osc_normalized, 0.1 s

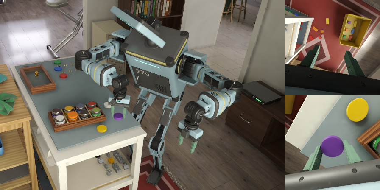R 485 9 76, 2 2 -100, 40 -92 -1, 52. L 549 435 117, 0 0 -100, 32 95 -1, 62. Base. Camera 1647 701 1072, -76 -37 -53, -48 87 9

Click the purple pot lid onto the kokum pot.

[0.059, -0.104, 0.063, 0.000, 0.000, 0.000, 0.23, 0.000, 0.000, 0.000, 0.000, 0.000, 0.000, -0.13, 0.000, 0.000, 0.000]
